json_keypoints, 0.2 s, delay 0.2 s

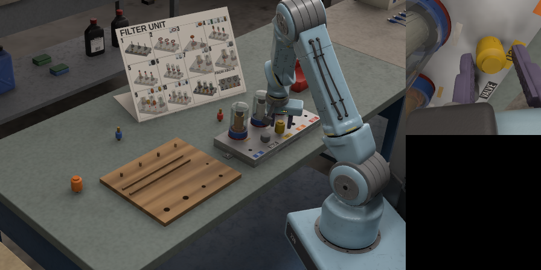R 88 -440 913, -8 -17 -98, -89 46 0, 39. Base. Camera 802 1040 1918, -26 -80 -55, -96 29 4
{"arm": {"points": [97.6, -419.1, 1031.2, 113.7, -453.0, 913.5, 61.4, -426.1, 913.3]}, "base": [0.0, 0.0, 0.000]}

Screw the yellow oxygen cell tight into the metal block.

{"arm": {"points": [79.7, -404.6, 1032.0, 114.9, -418.1, 914.3, 59.0, -436.4, 914.4]}, "base": [-0.1, 0.0, 0.000]}
